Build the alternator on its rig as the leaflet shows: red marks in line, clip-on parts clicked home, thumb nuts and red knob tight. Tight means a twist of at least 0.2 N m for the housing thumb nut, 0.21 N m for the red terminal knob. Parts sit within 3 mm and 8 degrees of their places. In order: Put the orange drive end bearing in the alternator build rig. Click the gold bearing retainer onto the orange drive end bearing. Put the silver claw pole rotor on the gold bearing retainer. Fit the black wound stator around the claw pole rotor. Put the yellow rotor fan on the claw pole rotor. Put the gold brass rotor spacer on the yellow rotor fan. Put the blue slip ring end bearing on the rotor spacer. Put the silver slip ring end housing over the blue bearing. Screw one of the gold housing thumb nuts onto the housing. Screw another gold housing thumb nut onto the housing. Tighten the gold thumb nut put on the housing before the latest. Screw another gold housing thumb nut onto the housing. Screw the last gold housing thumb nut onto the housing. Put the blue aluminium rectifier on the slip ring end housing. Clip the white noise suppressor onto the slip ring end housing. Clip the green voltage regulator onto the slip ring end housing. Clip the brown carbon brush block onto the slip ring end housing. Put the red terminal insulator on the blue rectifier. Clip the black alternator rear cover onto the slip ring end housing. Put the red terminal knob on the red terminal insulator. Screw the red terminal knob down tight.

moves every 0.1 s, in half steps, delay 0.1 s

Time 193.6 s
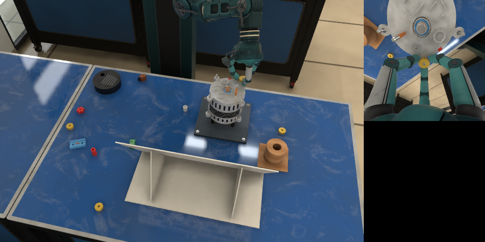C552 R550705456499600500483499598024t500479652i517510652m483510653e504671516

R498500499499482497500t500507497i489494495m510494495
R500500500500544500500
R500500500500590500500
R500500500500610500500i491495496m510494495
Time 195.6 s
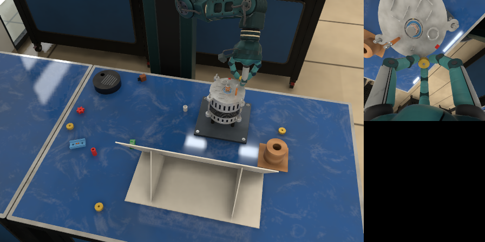C552 R550705456499600501503499600025t500478652i517510652m482510653e506670515

R500500500499434497500t500508497i489494495m511493495
R499500497499482497500
R500500500500542500500
R500500500500588500500
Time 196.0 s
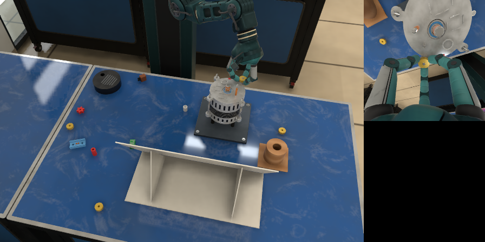C552 R550705456500600500456500590021t500480652i515509652m484509652e501672516

R500500500500612500500
R500500500500616500500
R501500498499614502500
R501498498499606502500t500506498i493496497m507496497
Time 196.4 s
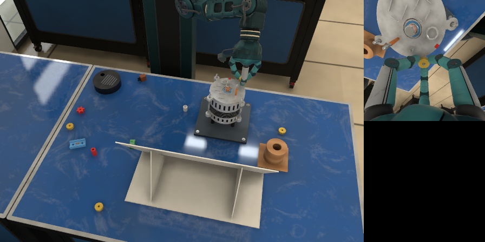C552 R550705456501600500526499596021t500480652i515509652m484509652e508668514

R498498499499568502500t500502499i498498499m503498499
R498500499500518500500t500499500i501500500m499500500
R498500499502458501500t500498500
R498500499502410501500t500498500i501500500m499501500
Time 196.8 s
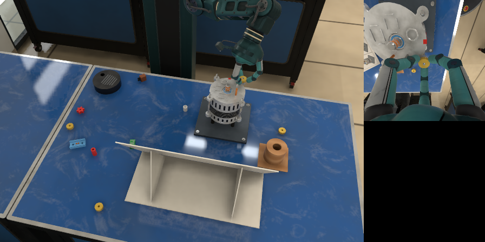C552 R551705456500600499570500572022t500480652i516509652m484510652e514663511

R497500501500388500500
R499500502499384497500t500502500
R500500500499386497500t500504500
R501500498498394499500
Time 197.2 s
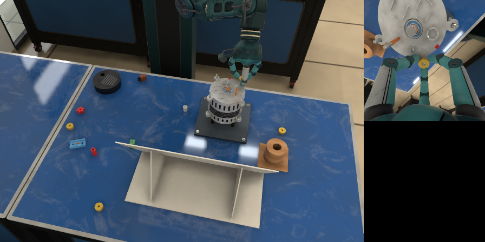C552 R550705456500600501503499600025t500478652i517510652m482510653e506670515

R501500498498432499500t500501499i497498499m503498499
R500498500499482497500t500504498i493496497m508496497
R499500502501542498500t500506497i491495495m510494495
R501500503500588500500t500504498i493496497m508496496
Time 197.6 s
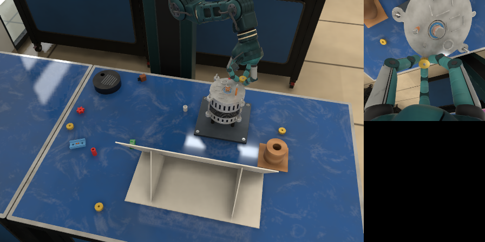C552 R550705456500600500456500590022t500480652i516509652m483510652e501672516

R502498501500610500500
R500498500500616500500t500505498i493496497m508495496
R500498500500616500500t500506498i492495496m509494496
R500498500499606502500t500505498i493496497m507495497
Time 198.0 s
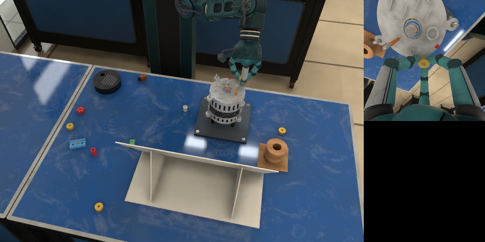C552 R550705456501600500526499597021t500480651i515509652m484510652e508668514

R501498498499568502500t500501499i498499499m503498499
R500498500502518501500t500499500i501500500m499500500
R500498500502456501500t500498500i501501500m499501500
R500500500500410500500
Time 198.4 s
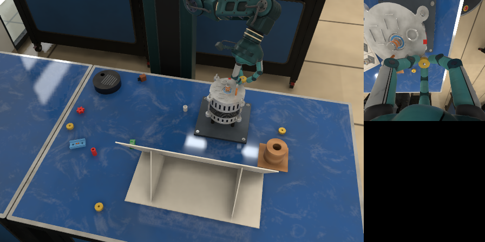C552 R551705456500600500569500572023t500480652i516510652m483510652e514663511

R499500502500390500500
R497500501500386500500t500498501i501500500m502499500
R498500499498386499500t500501500i498499499m503498499
R499500497499394497500t500504498i494496497m507496497
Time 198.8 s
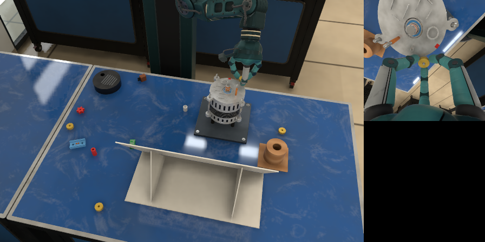C552 R550705456499600501503499600025t500478652i517510652m482510652e506670515

R499500497499434497500t500508497i489494495m510494495
R498500499498482499500
R500500500500542500500
R500500500502588501500m510494495
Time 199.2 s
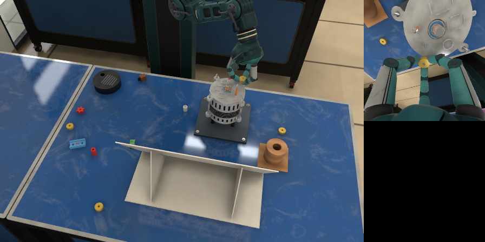C552 R550705456500600500456500590021t500480651i516509651m484509652e501672516

R500500500500612500500t500504498i492496496m508495495
R500500500500614500500t500505498i491495496m509495495
R500498500500614500500
R498498499499608502500
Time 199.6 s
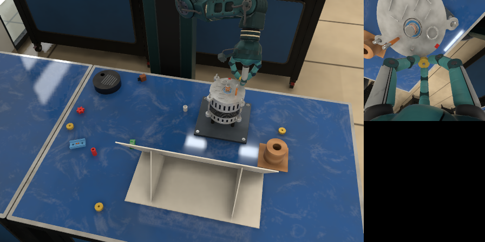C552 R551705456500600500516500599021t500480651i516509651m484509651e508668515

R498498499499568502500
hold
R498498499500504500500
Rt500502499i494497497m506496497
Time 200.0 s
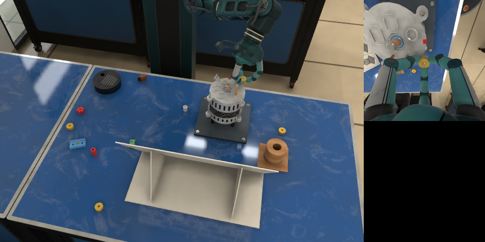C552 R551705456500600500570500571021t500480651i516509651m484509651e514663511

Rt500503499i493497497m507496497
Ri494497497m506497497
Rt500501499i498499499m502499499
R498500499500490500500t500499500i501500500m499500500
R498500499501452498500
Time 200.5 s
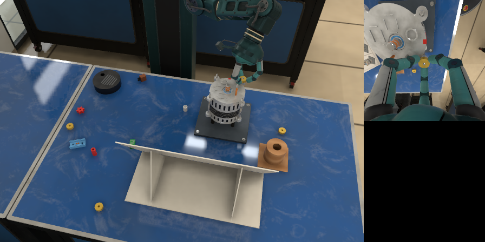C552 R551705456500600500570500571022t500480651i516509652m483510652e514663510

R500500500501410498500
R499500502500390500500
R497500501500386500500t500500501i501501500m499501500
R498500499500386500500t500502501
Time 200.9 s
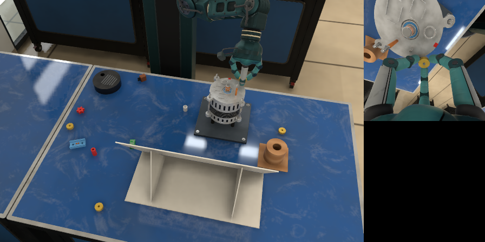C552 R551705456500600501524499597024t500479651i517510652m483510652e508668514

R500500500498394499500t500499500i499499500m502499500
R500500500499434497500t500503498i493496497m507496497
R498500499499482497500t500507497i489494496m511494496
R500500500500542500500i489494495m511494495
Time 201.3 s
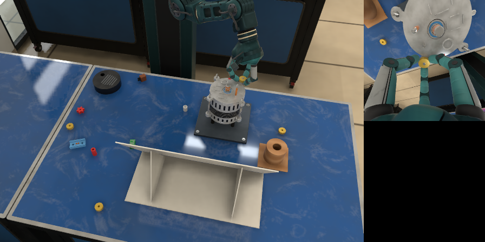C552 R550705456500600500455500589023t500479651i516509651m483510652e501672516

R500500500500588500500t500505498i492495497m509495496
R500500500500610500500t500506497i492495496m510494495
R500498500500614500500
R500498500499616502500i491495495
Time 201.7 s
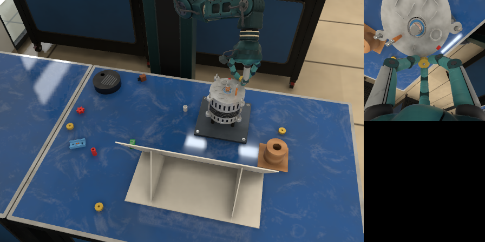C552 R550705456501600500516500599021t500480651i515509652m484509652e506670516

R500498500499608502500t500506498
R498498499499568502500
hold
R498498499500504500500t500505498i493496497m508495496
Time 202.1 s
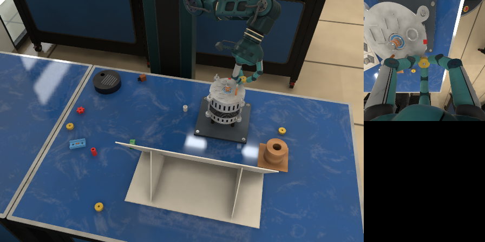C552 R551705456500600499570500571021t500481651i516509651m484509652e514663511

Ri491495496m510494495
Rt500506498
Rt500504498i493496496m508495496
Rt500501499i498499499m503498499
Rt500499500i501500500m499500500
Rt500499500i501501500m499501500
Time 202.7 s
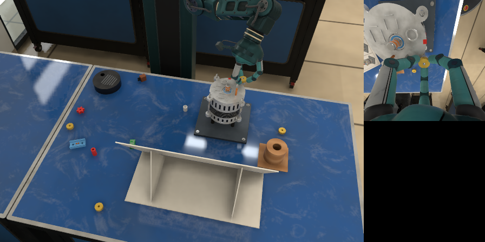C552 R551705456500600499570500571022t500480651i516509652m483510652e514663510

Rt500498500i501501500m499501500
Rt500497500i502501500m498501500
Rt500498500
hold
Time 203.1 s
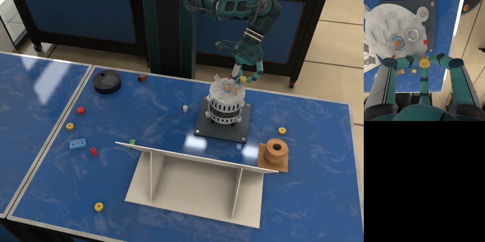C552 R550705456500600499570500571027t500477652i518511652m481511652e514663510

Rt500499500i502501500m498501500
Rt500498501i502501500m498501500
Ri502501500
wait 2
R500472500
R497444501t500498500i503501500m498501500
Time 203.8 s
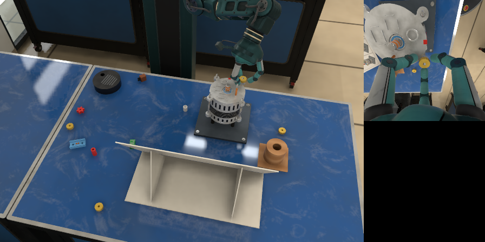C552 R550704456500600500570500571033t500475652i521512652m479512652e514663510

R486432500493500493500
R465440498485502487500m498501500
R430462493483504486500t500499500
R399484489485506490500
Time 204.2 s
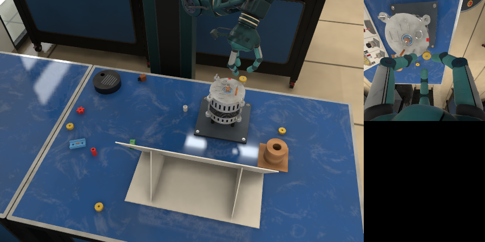C552 R547692455505600494571501571037t500473652i523513652m477513652e513664511

R379506486494506498500
R376522484504506508500
R380534481515508513500
R383542481522508515500
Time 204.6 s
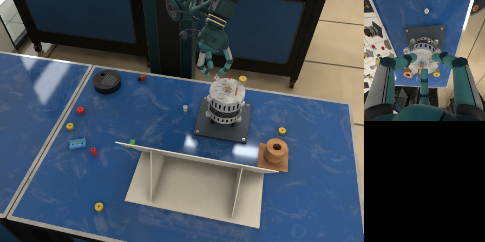C552 R521693452506599490574502567038t500473652i524514652m476514652e499672514

R383544484518506510500
R382544485508506506500
R379544486502508501500
R379542486499508502500
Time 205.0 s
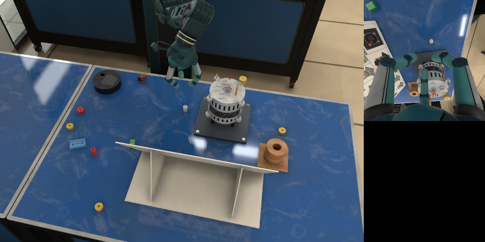C552 R496703449500600501577499564038t500473652i524514652m476514652e488675514

R379542486499506502500
R382544485499506502500
R382544485499506502500
R381542483497506501500
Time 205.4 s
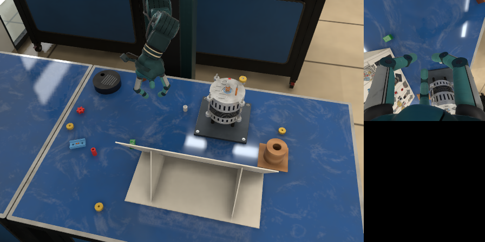C552 R470712447500600501580499560038t500473652i524514652m476514652e478677518

R380544484499508502500
R380544484499508502500
R380542484499506502500
R380542484499506502500
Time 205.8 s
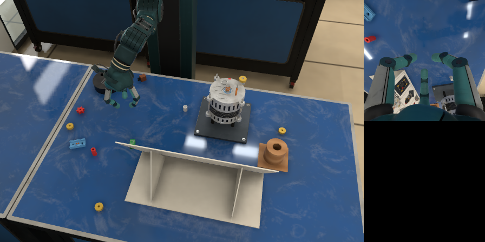C552 R448720444501600501583499556038t500473652i524514652m476514652e470677517

R380542484499508502500
R381542483497508501500
R381542483498506503500
R383542484498506503500
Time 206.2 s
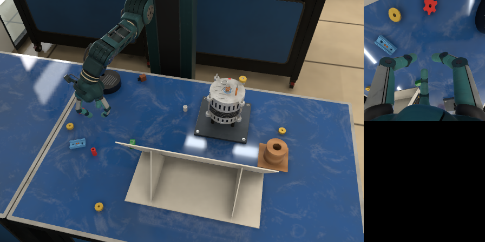C552 R419731441501600501586499551038t500473652i524514652m476514652e461674512

R395538484499506502500
R411530486
R436522488499504502500
R460514492
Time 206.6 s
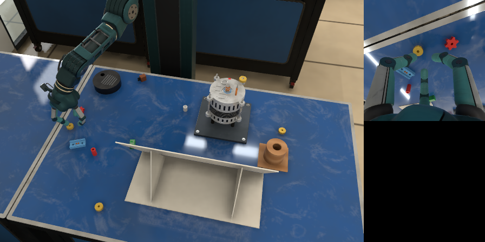C552 R400738439501600501588499548038t500473652i524514652m476514652e448666502

R479506495
hold
hold
hold
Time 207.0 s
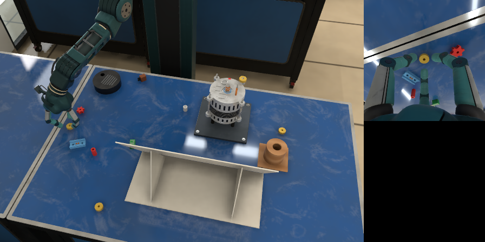C552 R394740438501600500588499547038t500473652i524514652m476514652e444662499

hold
hold
R503504499
R504508498
R502518497
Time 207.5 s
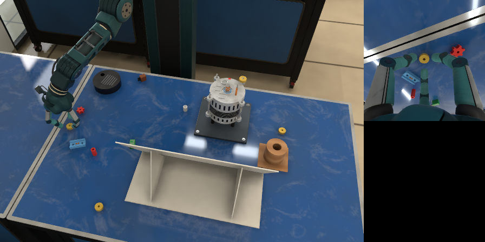C552 R394740438500600500588500547038t500473652i524514652m476514652e444662499

R501526498
R500522500
R500514500
hold
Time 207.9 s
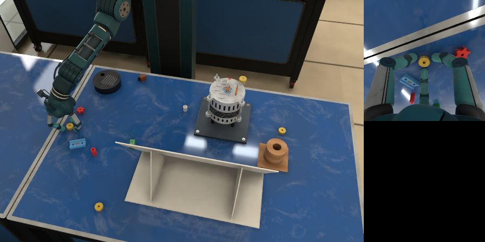C552 R395745438500600500588500547038t500473652i524514652m476514652e442659497

hold
hold
Rt500505500i496498500m505497500
Rt500511500i491495500m509495500
Rt500511500i491495500m509495500
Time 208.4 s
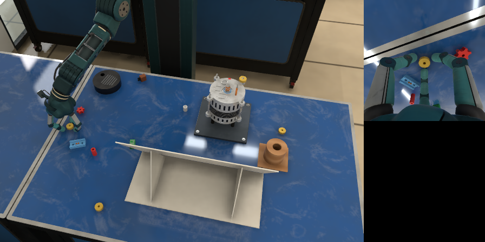C552 R395745438500600500588500547036t500474652i523513652m477513652e442659496

Rt500504498i495497498m505497498
Rt500508496i489494494m511494494
Rt500513492i482490489m518490488
Rt500514493i482490489m518490489
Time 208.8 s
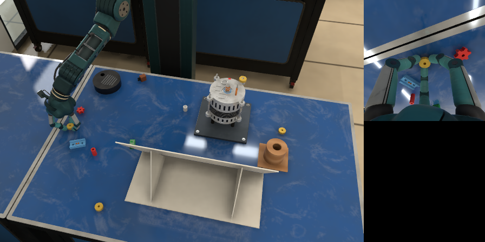C552 R395745438500600500588500547021t500481652i517510652m484509652e442659496

R500500500
Ri483490490
hold
hold
R503474499
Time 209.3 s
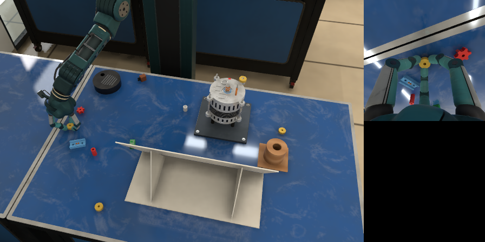C552 R395745438500600500588500547020t500482651i516509651m485509651e442659496

R513448499500496500500
R545440501500488500500
R578446502500478500500
R603450502500472500500
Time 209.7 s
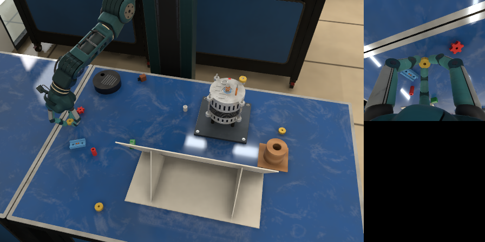C552 R396738437500600500587500549019t500482651i516509651m485509651e447665502

R615452501500468500500
R621456500501466498500
R621458500501466498500
R621456500501468498500
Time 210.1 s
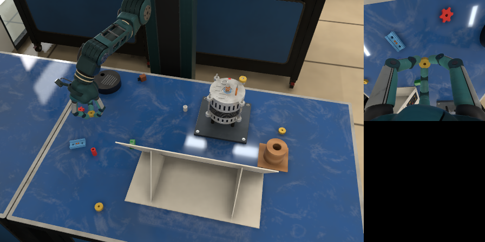C552 R418727437499600499575501566019t500482651i516509651m485509651e460673511

R620454501501468498500
R623454501501466498500
R623456501501466498500
R621456500501466498500
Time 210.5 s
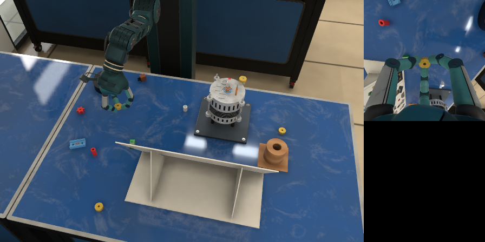C552 R447717437499600499555501583019t500482651i516509651m485509651e468676515

R621456500503466499500
R623456501503466499500
R623454501501468498500
R621454500501468498500
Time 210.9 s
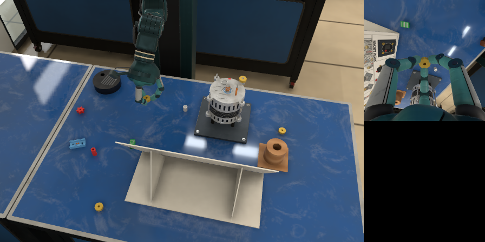C552 R469709437499600500536501593019t500482651i516509651m485509651e475676514

R621454500501466498500
R621454500501466498500
R618456500501468498500
R608462501501470498500
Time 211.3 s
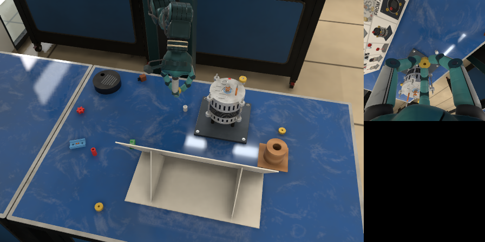C552 R498698437499600500509500600019t500482651i516509651m485509651e484673509

R597474500501474498500
R572500500499480497500
R549526499499486497500
R523538501
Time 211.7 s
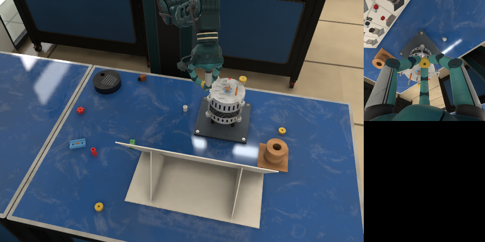C552 R518693437499600500490500600019t500482651i516509651m485509651e493669505

R507536500500498500500
R500522500
hold
hold
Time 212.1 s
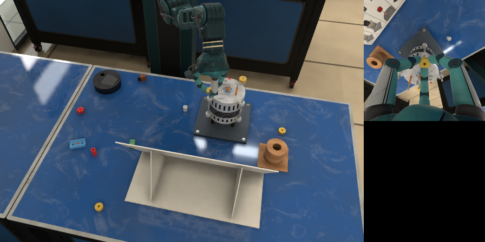C552 R521699437499600500487500599019t500482651i516509651m485509651e493671507

Ri483489491m516490491
Ri483489491m516490491
R499502502i483489490m516490491
R499506502i483489490m516490491
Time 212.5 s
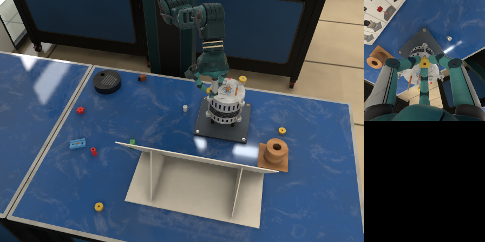C552 R521700437500600500487500599020t500482651i516509651m485509651e493671507

R499508502i483489490m516490491
R499508502i483489490m516490491
R500508500i483489490m516490491
R500508500i483489490m516490491
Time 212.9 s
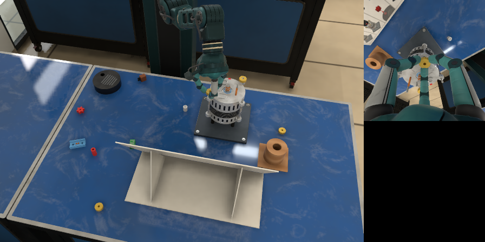C552 R521701437500600500487500599020t500482651i516509651m485509651e492671508

Ri483489490m516490491
Ri483489490m516490491
Ri483489490m516490491
Ri483488490m516490491
R500500500i483488490m516490491
R500506500i483488490m516490491
R500512500i483488490m516490491
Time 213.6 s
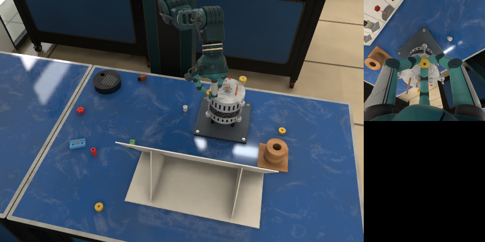C552 R521702437500600500487500599020t500482651i516509651m485509651e492671508

R500512500i483488490m516490491
R500508500i483488490m516490491
Ri483488490m516490491
Ri483488490m516490491
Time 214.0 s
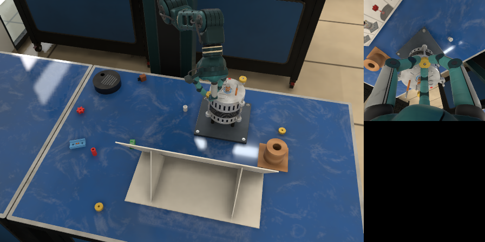C552 R521704437500600500487500599020t500483651i516509651m485509651e492672509

Ri483488490m516490491
Ri483488490m516490491
Rt500512494i485489490m515490491
Rt500510495i487490492m513492493
R500502500500508500500t500509496i488491493m511492494
R500502500500546500500t500508497i489492494m510493495
R500502500500588500500t500507497i490492494m509494495
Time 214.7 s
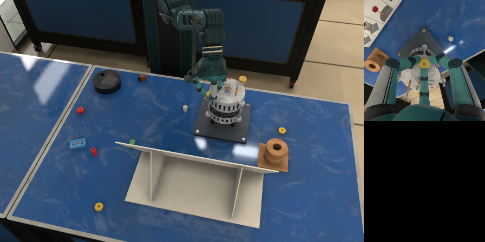C552 R521704437500600500493500600020t500482651i516509651m484509651e492672509

R500502500500610500500i491493495m509494496
R502502501500614500500t500507497i492493495m508494496
R502502501500614500500i492493496m508494496
R502500501502608501500t500505498i494495497m506495497
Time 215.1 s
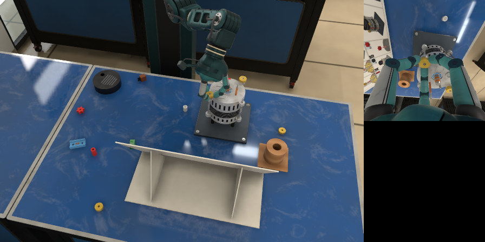C552 R521704437501600500565500576020t500482652i516509651m484509651e498668505

R500500500502568501500t500502499i498498499m502498499
R503500499502518501500t500499500i501500500m499500500
R502498501500456500500t500499500m499501500
R502500501500410500500t500499500i501500500
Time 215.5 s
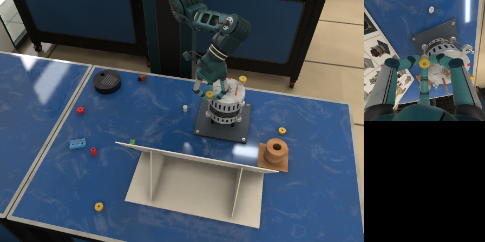C552 R521704437500600500588500548023t500480652i518510652m483510652e503662499

R499500502500390500500
R498500499500386500500t500499500i502501501m501499501
R498500499498386499500t500501500i499500500m501500500
R500500500498394499500t500505498i495497498m505497498
